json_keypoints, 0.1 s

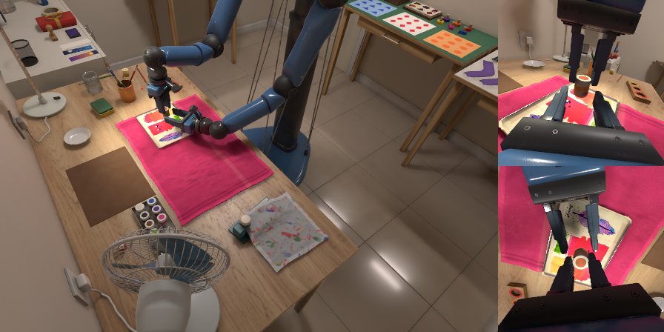R 599 -117 857, 0 0 -100, 92 40 0, 29. L 588 -91 826, 37 -93 -7, -93 -37 0, 47. Base. Camera 1043 797 1656, -47 -44 -76, -73 69 5
{"right": {"points": [599.6, -116.8, 977.1, 576.6, -126.7, 857.2, 621.4, -107.1, 857.0]}, "left": {"points": [543.8, 19.9, 834.4, 557.1, -103.7, 825.5, 619.7, -78.6, 825.6]}, "base": [0.0, 0.0, 0.000]}

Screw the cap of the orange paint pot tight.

{"right": {"points": [599.7, -116.9, 977.0, 578.5, -126.0, 857.1, 619.8, -107.9, 856.9]}, "left": {"points": [549.9, 4.9, 832.1, 563.2, -118.7, 823.1, 625.8, -93.6, 823.2]}}
